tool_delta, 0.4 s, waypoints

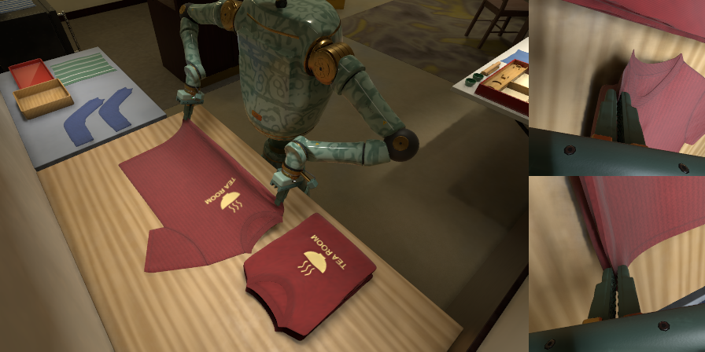R -348 852 1164, -28 93 -24, -72 -37 -59, 5. L 55 849 674, -27 93 -23, -73 -35 -58, 4. Base. Camera 949, 0 73 68, 100 0 0

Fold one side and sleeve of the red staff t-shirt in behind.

R500453518499500500502 L500454519499500500496 B500500500
